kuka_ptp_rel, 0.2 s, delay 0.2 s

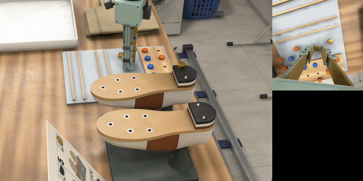R joints 37 32 115 0 33 -13, 572 -405 896, 0 0 -100, -39 -92 0, 33. Torso joints 45. Base. Camera 818 810 1737, -17 -77 -62, -98 18 5

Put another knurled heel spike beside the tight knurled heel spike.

PTP_REL {A1 0.00, A2 0.05, A3 -0.04, A4 0.00, A5 0.07, A6 0.00}
GRIP(9.9)
